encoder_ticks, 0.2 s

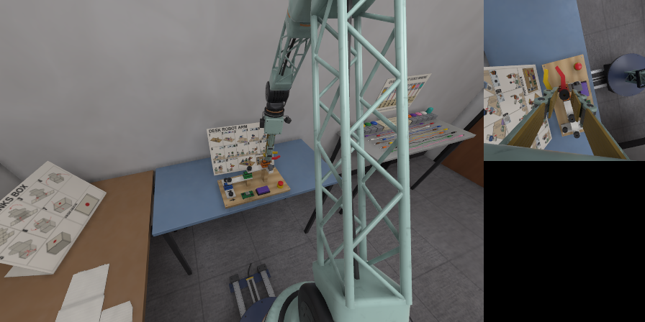R joints 15 35 110 0 35 -83, 719 -187 224, 0 0 -100, -93 37 0, 36. Torso joints 149. Base. Camera 60 184 826, 71 -23 -66, -31 -95 0
2221,2447,3303,2048,2443,1100,36,149,0,0,2048

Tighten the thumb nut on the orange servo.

2221,2447,3303,2047,2443,875,36,149,0,0,2048
